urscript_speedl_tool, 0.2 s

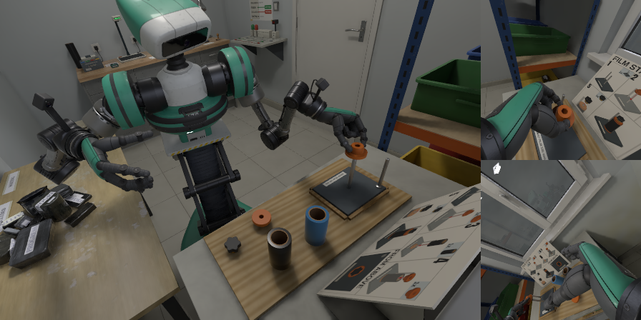R -227 247 383, 97 12 20, 17 24 -96, 96, tips 15 -12 123, 21 106 124, 4 106 125, -13 107 122, -28 104 102. L 279 399 544, 24 70 -67, -94 0 -34, 18, tips 14 -24 124, 15 -70 125, 6 -45 63, -10 -43 56, -22 -41 51. Camera 591, -8 60 80, 99 13 0

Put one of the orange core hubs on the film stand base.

speedl(in_tool([0.000, 0.000, 0.000, 0.00, 0.00, 0.00]), a=5) # right
rq_move(0) # right
set_thumb([0.000, 0.000, 0.000]) # right
set_index([0.000, 0.000, 0.000]) # right
set_middle([0.000, 0.000, 0.000]) # right
set_ring([0.000, 0.000, 0.000]) # right
set_little([0.000, 0.000, 0.000]) # right
speedl(in_tool([-0.015, -0.001, 0.010, 0.00, 0.00, 0.00]), a=5) # left
rq_move(246) # left
set_thumb([0.000, 0.000, 0.000]) # left
set_index([0.000, 0.000, 0.000]) # left
set_middle([0.000, 0.000, 0.000]) # left
set_ring([0.000, 0.000, 0.000]) # left
set_little([0.000, 0.000, 0.000]) # left
